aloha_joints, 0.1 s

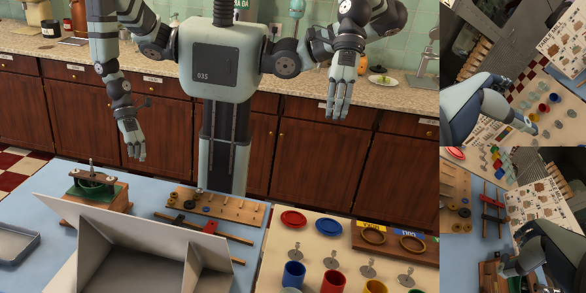R joints 141 13 -6 140 -25 19 -61, 377 -152 172, -1 1 -100, 73 68 0, 23, tips 14 15 91, 13 64 91, 6 36 63, -8 34 56. L joints 170 61 47 110 79 -17 -47, 438 342 445, 0 0 -100, -100 0 0, 81, tips 13 10 103, 18 -89 104, 3 -89 105, -11 -90 102. Torso joints 814. Base. Camera 1241 282 776, -84 -19 -51, -25 97 6
[2.964, 1.064, 0.819, 1.924, 1.385, -0.290, -0.816, 1.00, 0.013, 0.010, 0.103, 0.018, -0.089, 0.104, 0.003, -0.089, 0.105, -0.011, -0.090, 0.102, 2.463, 0.234, -0.101, 2.440, -0.442, 0.339, -1.067, 0.29, 0.014, 0.015, 0.091, 0.013, 0.064, 0.091, 0.006, 0.036, 0.063, -0.008, 0.034, 0.056, 0.814, 0.000, 0.000, 0.000]

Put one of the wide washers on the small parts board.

[2.963, 1.064, 0.818, 1.922, 1.384, -0.290, -0.818, 1.00, 0.013, 0.010, 0.103, 0.018, -0.089, 0.104, 0.003, -0.089, 0.105, -0.011, -0.090, 0.102, 2.579, 0.106, -0.133, 2.473, -0.296, 0.467, -0.540, 0.22, 0.014, 0.018, 0.090, 0.014, 0.059, 0.091, 0.006, 0.036, 0.063, -0.008, 0.034, 0.056, 0.814, 0.000, 0.000, 0.000]
